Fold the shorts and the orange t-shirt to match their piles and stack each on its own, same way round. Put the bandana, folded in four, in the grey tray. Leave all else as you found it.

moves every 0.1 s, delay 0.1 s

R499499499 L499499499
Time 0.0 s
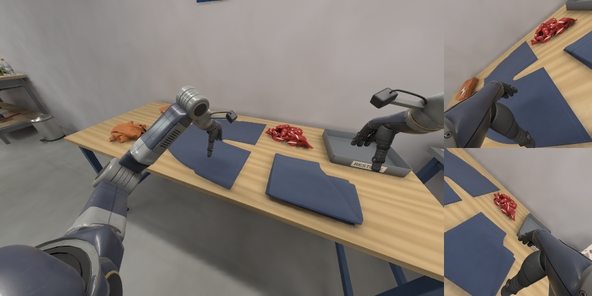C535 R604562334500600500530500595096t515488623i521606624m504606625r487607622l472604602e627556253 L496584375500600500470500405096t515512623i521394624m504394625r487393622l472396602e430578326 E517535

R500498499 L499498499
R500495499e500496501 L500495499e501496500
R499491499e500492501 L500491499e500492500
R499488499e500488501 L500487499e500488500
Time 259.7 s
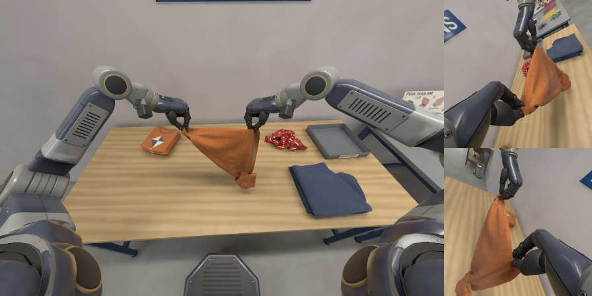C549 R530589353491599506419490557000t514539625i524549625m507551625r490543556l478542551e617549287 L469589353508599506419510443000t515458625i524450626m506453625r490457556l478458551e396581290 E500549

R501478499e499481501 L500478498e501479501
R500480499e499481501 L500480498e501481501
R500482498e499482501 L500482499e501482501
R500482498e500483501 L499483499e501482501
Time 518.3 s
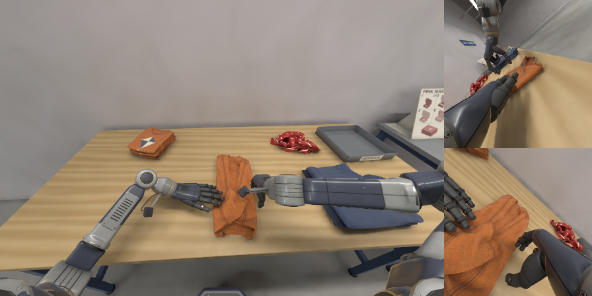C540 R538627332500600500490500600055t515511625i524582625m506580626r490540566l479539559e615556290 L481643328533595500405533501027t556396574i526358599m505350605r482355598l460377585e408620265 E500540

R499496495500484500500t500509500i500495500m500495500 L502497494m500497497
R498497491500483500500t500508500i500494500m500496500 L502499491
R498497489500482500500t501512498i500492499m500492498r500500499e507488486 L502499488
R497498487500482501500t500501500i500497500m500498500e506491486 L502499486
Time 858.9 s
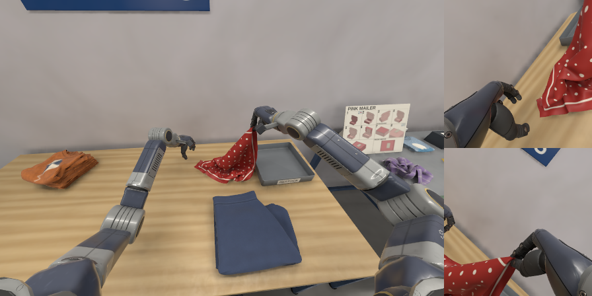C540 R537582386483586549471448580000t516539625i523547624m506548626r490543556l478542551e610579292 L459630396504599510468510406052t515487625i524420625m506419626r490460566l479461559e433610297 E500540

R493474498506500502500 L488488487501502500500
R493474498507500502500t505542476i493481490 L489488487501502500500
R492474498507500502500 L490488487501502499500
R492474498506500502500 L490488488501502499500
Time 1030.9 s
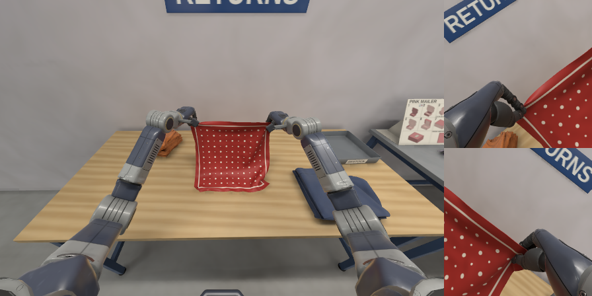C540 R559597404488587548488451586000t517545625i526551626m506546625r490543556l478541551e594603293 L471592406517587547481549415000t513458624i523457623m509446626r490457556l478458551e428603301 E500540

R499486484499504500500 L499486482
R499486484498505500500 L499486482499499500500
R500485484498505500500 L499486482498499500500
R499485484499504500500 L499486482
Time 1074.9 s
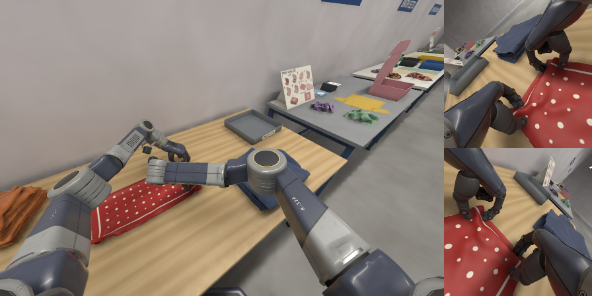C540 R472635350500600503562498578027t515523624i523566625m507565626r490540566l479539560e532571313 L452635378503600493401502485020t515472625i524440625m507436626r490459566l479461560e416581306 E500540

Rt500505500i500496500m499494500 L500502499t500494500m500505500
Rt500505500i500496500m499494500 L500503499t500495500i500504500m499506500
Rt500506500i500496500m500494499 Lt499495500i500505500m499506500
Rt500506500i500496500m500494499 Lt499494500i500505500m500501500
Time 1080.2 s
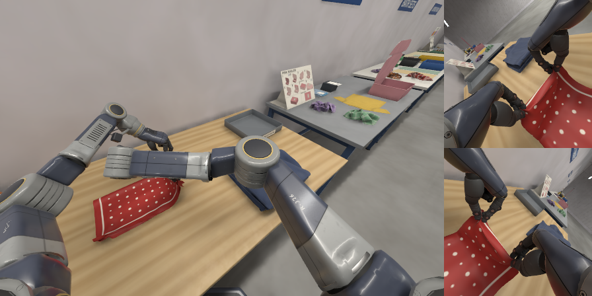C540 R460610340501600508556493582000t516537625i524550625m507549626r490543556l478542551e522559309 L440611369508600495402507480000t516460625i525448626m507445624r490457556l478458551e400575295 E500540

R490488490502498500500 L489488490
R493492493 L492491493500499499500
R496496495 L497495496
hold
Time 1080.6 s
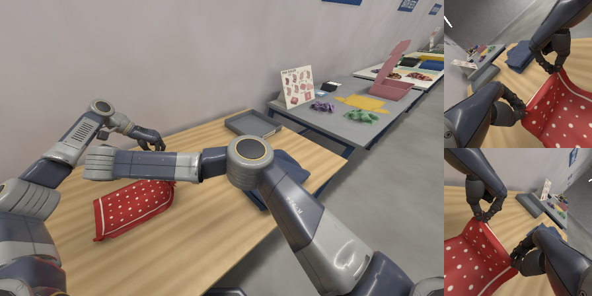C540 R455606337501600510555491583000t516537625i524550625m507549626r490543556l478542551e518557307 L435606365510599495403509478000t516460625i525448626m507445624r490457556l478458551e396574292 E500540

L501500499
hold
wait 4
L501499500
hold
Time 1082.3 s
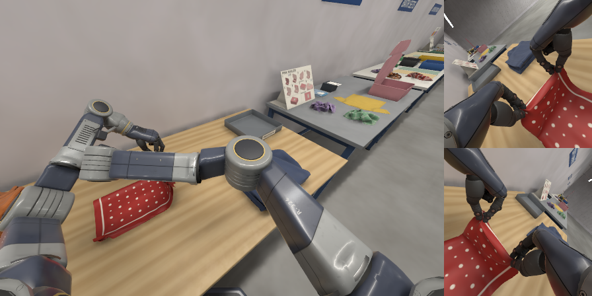C540 R454605336501600509555492583000t516537625i524550625m507549626r490543556l478542551e517557306 L434606365510599495403509478000t516460625i525448626m507445624r490457556l478458551e400582293 E500540

R502492499501498500500 L498492497501498500500e503505501
R501486498502496500500 L496486495501496499500
R501481497502495499500 L494481493501495498500
R502478498503494499500e506485501 L493477492501494498500
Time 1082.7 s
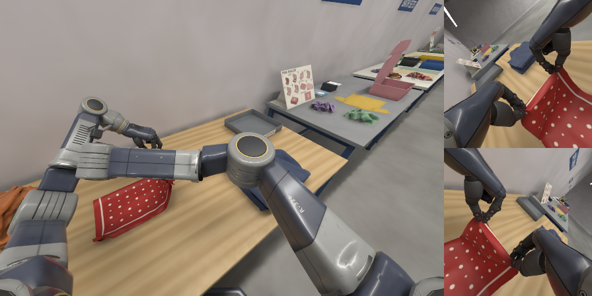C540 R454601336501599511551490586000t516537625i524550625m507549626r490543556l478542551e518555306 L433602364512599496404510474000t516460625i525448626m507445624r490457556l478458551e401585293 E500540

R502476498503493499500 L493476492501493498500
R503476498503493499500 L494476492502493497500
R503477498503493500500 L495476493502493497500
R503477498503493500500 L496476493501493497500
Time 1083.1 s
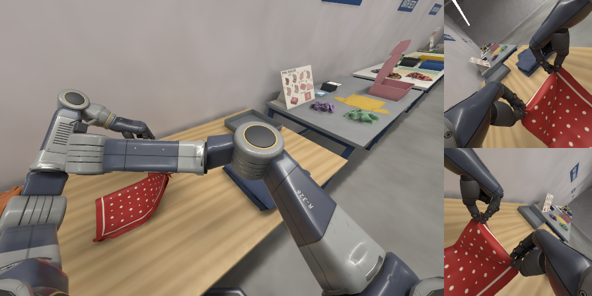C540 R455591336501599516542485590000t516537625i524550625m507549626r490543556l478542551e521549307 L430592361516599500408515465000t516460625i525448626m507445624r490457556l478458551e398584290 E500540

R502477498503493499500 L497476493501494497500
R502476498503494499500 L498476494501494498500
R503476498503494499500e507485499 L500476494501493498500e494492496
R504477498504493500500e509485500 L501476495502493497500e493494495
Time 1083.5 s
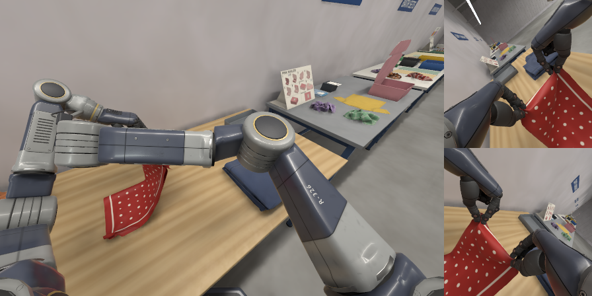C540 R455581336500598520533481593000t516537625i524550625m507549626r490543556l478542551e524544308 L429581359520598503412519456000t516460625i525448626m507445624r490457556l478458551e396582288 E500540

R504477498504492500500e510489501 L502476494502493496500
R506476499505493500500e510492502 L503477494503492496500
R507476500505493500500e511494503 L504477494503492496500
R509477501505493500500e513499505 L505477494503493496500
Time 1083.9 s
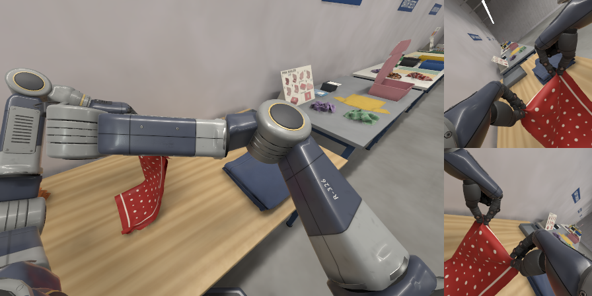C540 R457571336498596527522474594000t516538625i524550625m506549626r490543556l478542551e528538308 L429571357524597509419525447000t516460625i526447626m507445624r490457556l478458551e393580286 E500540

R510477501505493500500e514499505 L505476494503493496500
R511477502505493499500e515498504 L505476493503492496500t505457475
R512477502505493499500e517497504 L506477493503492496500
R513477502505493500500e518499505 L506477493503492495500
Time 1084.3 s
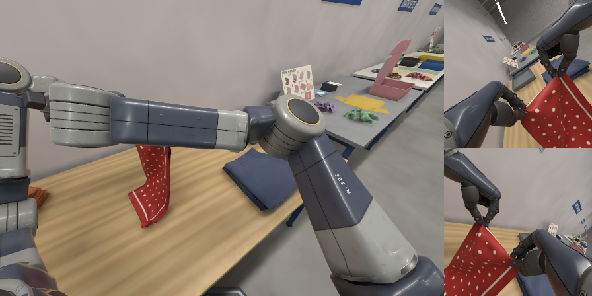C540 R461561338496594533512467594000t516538625i524550625m506549626r490543556l478542551e535537310 L431561355529594516427532440000t516460625i526447626m507445624r490457556l478458551e391579284 E500540

R513477503505492500500e518500505 L506477493503492495500
R513478503505492500500e518502505 L507479493503493496500
R513479503505493500500 L507479493503493496500
R513480503505493500500 L506479493503492496500
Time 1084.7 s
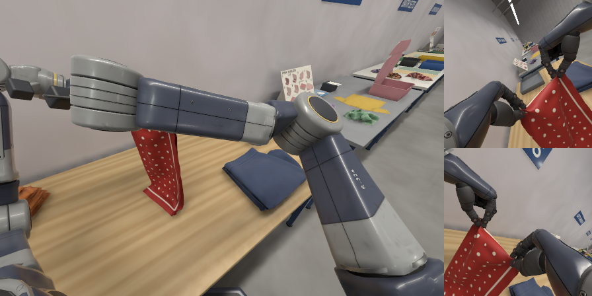C540 R466551340491592539501461592000t516538625i524550625m506549626r490543556l478542551e542537312 L434552353533591524437540434000t516460625i526447627m507445624r490457556l478458551e390578282 E500540

R513479502505494500500e516502503 L507479494503493497500
R514479502504494501500e515507504 L509479494503494498500
R514481504504494501500 L510480495503494498500
R515481505504494501500 L511480496503494498500
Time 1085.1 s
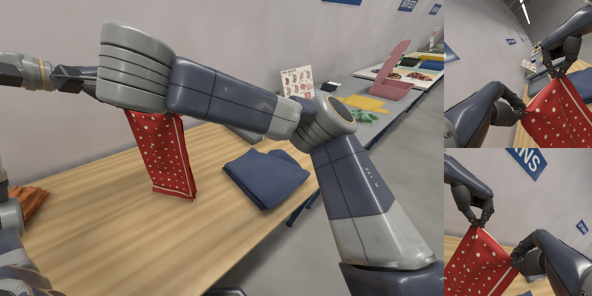C540 R471542342487589544493455589000t516538625i524550625m506549626r490543556l478542551e550537313 L437543351534589531446545429000t515460625i526447626m507445624r490457556l478458551e389575281 E500540

R516480504504494501500 L512480496504494498500
R516480503504494501500 L513481496504494497500
R516481504504494501500 L514481496504493497500
R517482505504494502500 L515481497503493498500e499487501
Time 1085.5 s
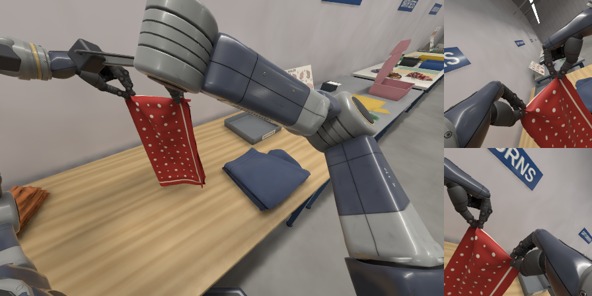C540 R477534344481586548485449585000t516538625i524550625m506549626r490543556l478542551e558537313 L441534350534586539455551427000t515460625i526447626m507445624r490457556l478458551e388572282 E500540

R518482505504494502500 L517482497503494498500e500485502
R518482505504494501500 L517482498504494498500e501487503
R518482505504494501500t505544475 L518482498504494498500
R518482505504494501500 L518483498504494498500
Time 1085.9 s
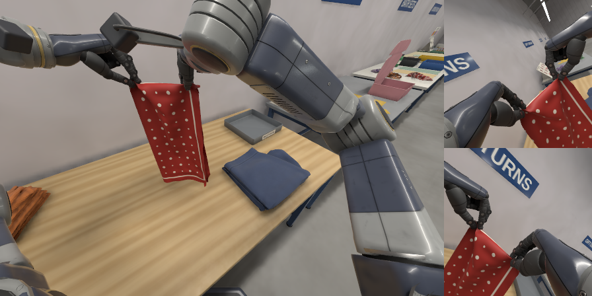C540 R483526347475582551479444580000t516538625i524550625m506549626r490543556l478542551e568538313 L448527350532582547463556426000t515460625i526447626m507445624r490457556l478458551e388566283 E500540

R519483506504494501500 L519483498504494498500
R518485505504495501500 L518484498503494498500
R514488504503496501500e515504497 L515488498502495498500
R509492502502497501500 L509492498502497499500
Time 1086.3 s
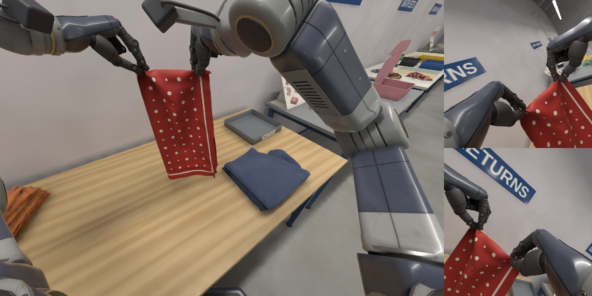C540 R490520350470579553473439575000t517538625i524550625m506549626r490543556l478542551e576541312 L455520350530579553472561426000t515460625i526447626m507444625r490457556l478458551e390559285 E500540

R504496500 L504496499
R501499499 L501499499
hold
hold
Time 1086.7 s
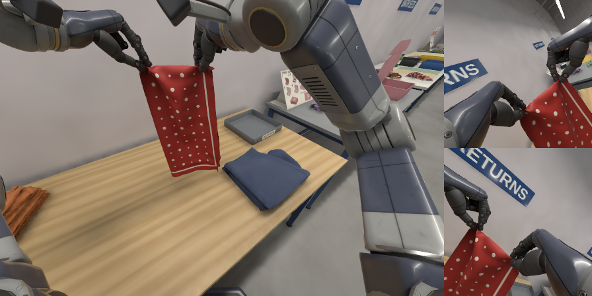C540 R492518350469578554472438574000t517538625i524550625m506549626r490543556l478542551e578541311 L457518350530578555473562426000t515460625i526447626m507444625r490457556l478458551e390557286 E500540

hold
hold
B500499500
B502495502
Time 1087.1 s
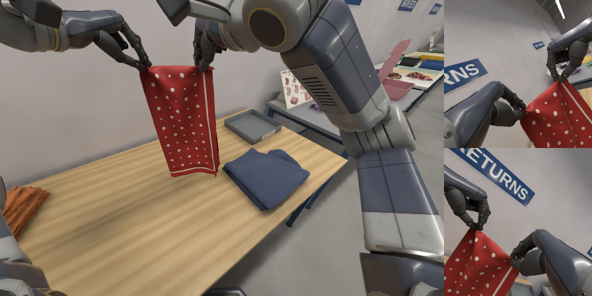C540 R492518350469578554472438574000t517538625i524550625m506549626r490543556l478542551e578541311 L457518350530578555473562426000t515460625i526447626m507444625r490457556l478458551e390557286 E500540

B504488506
B507480510
L505499500500500500500 B510473514
B513466517
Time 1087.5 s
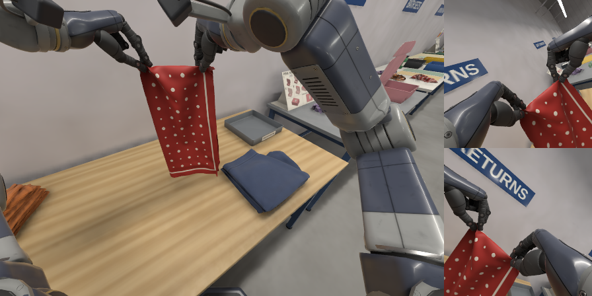C540 R492518351469578554472438574000t517538625i524550625m506549626r490543556l478542551e578542311 L457518350530578555473562426000t515459625i525447626m507444625r490457556l478458551e390557286 E500540

B515460520
B517454523
B519449526
B521445529
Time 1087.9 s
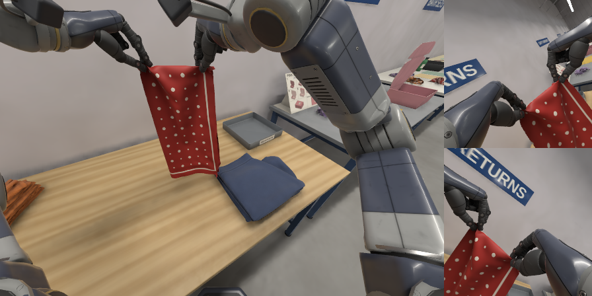C540 R492518351469578554472438574000t517538625i524550625m506549626r490543556l478542551e577542310 L457518350530578555474562426000t515459625i525447626m507444625r490457556l478458551e389557286 E500540

B523442530
B525438531
B525436533
B525434534
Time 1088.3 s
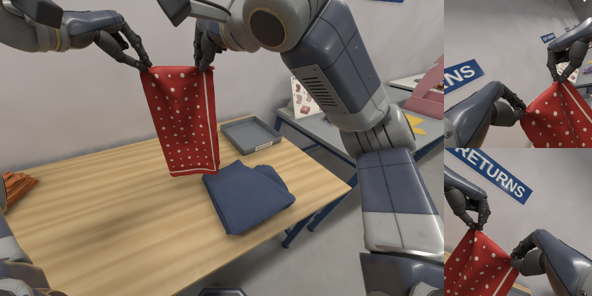C540 R492518351469578554472438574000t517538625i524549625m506549626r490543556l478542551e576542309 L457518350530578555474562426000t514460625i525448626m507444625r490457556l478458551e388557286 E500540

B526434534
B526435533
B525436532
B524438532
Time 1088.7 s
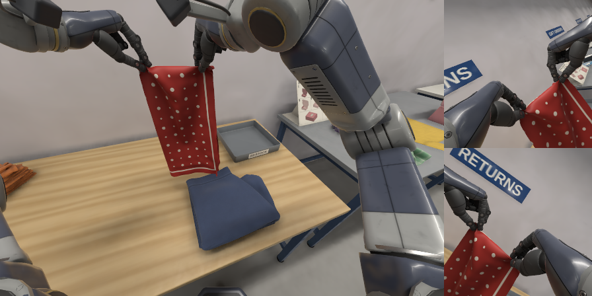C540 R492518351469578554472438574000t517538625i524549625m506549626r490543556l478542551e575541310 L457518350530578555473562426000t514460625i525448626m507444625r490457556l478458551e387557286 E500540

B523441531
B521445528
B519449525
B517455523
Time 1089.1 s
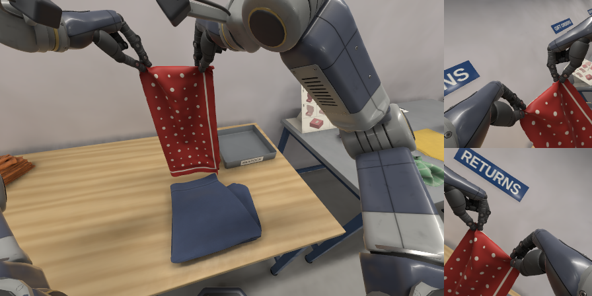C540 R492518350468578553472438574000t517538625i524549625m506549626r490543556l478542551e576541310 L457518350530578555473562426000t514460625i525448626m507444625r490457556l478458551e388557286 E500540

B515460521
B513466517
B510473514
B507481510
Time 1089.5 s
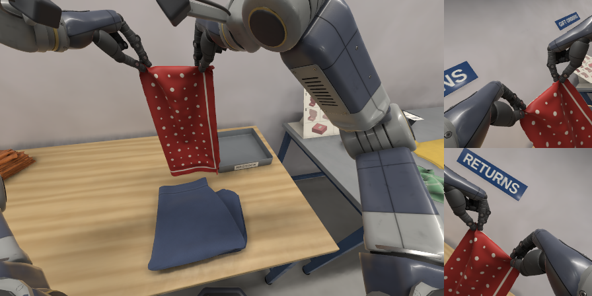C540 R492518350468578553472438574000t517538625i524549625m506549626r490543556l478542551e577541310 L457518350530578555473562426000t514460625i525448626m507444625r490457556l478458551e388557286 E500540

B504488506
hold
hold
hold
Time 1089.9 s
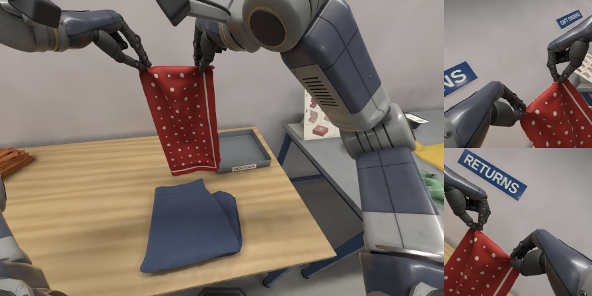C540 R492518350468578554472438574000t517538625i524549625m506549626r490543556l478542551e578541311 L457518350530578555473562426000t514460625i525448626m507444625r490457556l478458551e390557286 E500540

hold
hold
hold
hold
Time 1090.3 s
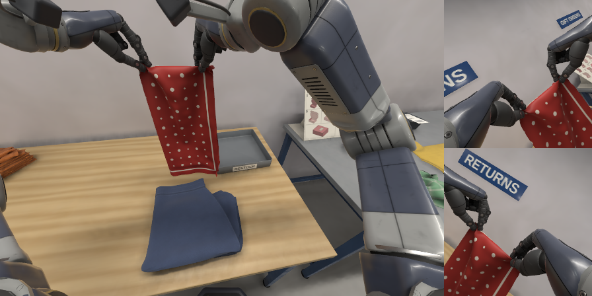C540 R492518350469578554472438574000t517538625i524549625m506549626r490543556l478542551e578541311 L457518350530578555473562426000t514460625i525448626m507444625r490457556l478458551e390557286 E500540

hold
hold
hold
hold
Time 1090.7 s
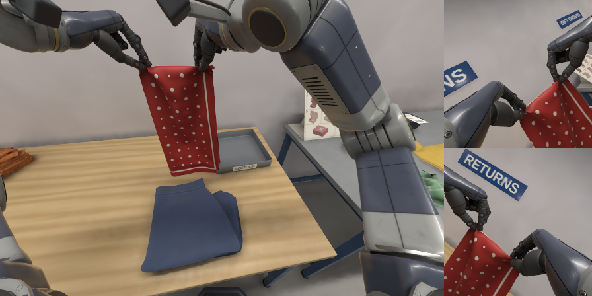C540 R492518350469578554472438574000t517538625i524549625m506549626r490543556l478542551e578541311 L457518350530578555474562426000t514460625i525448626m507444625r490457556l478458551e390557286 E500540

hold
hold
hold
hold
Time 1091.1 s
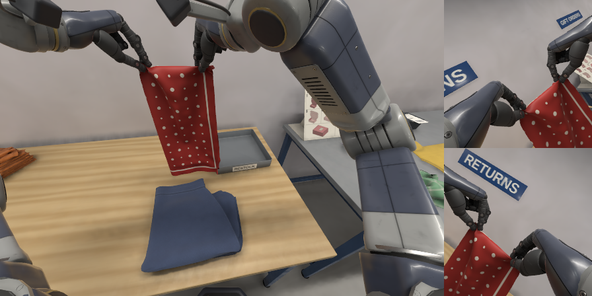C540 R492518350469578554472438574000t517538625i524549625m506549626r490543556l478542551e578541311 L457518350530578555474562426000t514460625i525448626m507444625r490457556l478458551e390557286 E500540

hold
hold
hold
hold
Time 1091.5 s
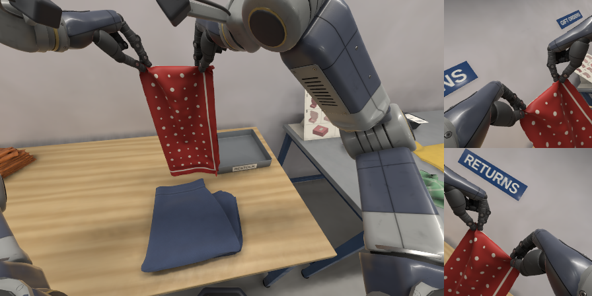C540 R492518350469578554472438574000t517538625i524549625m506549626r490543556l478542551e578541311 L457518350530578555474562426000t514460625i525448626m507444625r490457556l478458551e390557286 E500540

hold
R501497499 L501497499
R501490499e500492500 L501490499e501492501
R501482498e500484500 L501482498e501483501
R501477498e499480500 L501477498e501478501
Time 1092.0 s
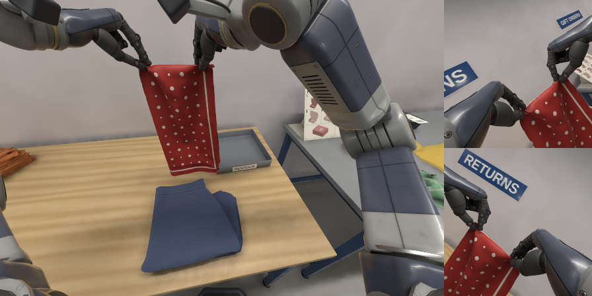C540 R492517351469578554472439574000t517538625i524549625m506549626r490543556l478542551e578541311 L457518350530578555474562426000t514460625i525448626m507444625r490457556l478458551e391557286 E500540

R501478498e499481500 L501477498e501479501
R501480499e500482501 L501480499e501481501
R501486499e502485501 L501486499e499486500
hold
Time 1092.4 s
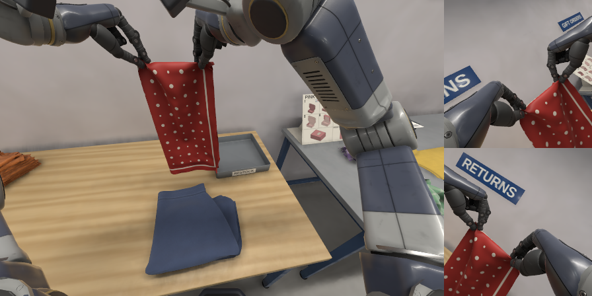C540 R492516351469578554472438574000t517538625i524549625m506549626r490543556l478542551e578540311 L457517350530578555474562426000t514460625i525448626m507444625r490457556l478458551e391556286 E500540

hold
hold
hold
hold
